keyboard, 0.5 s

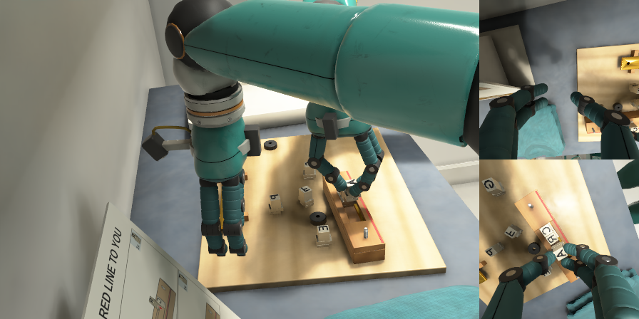R 110 437 643, 12 99 1, 91 -11 -40, 8, tips 0 -13 145, 12 14 147, -12 10 146. L -51 381 483, 0 100 -3, 13 3 99, 33, tips 0 26 146, 12 -25 147, -12 -24 146. Base. Camera 526, -6 51 86, 99 11 0

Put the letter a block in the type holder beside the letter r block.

R> a3 f15 w2 l3 x8 L> x1
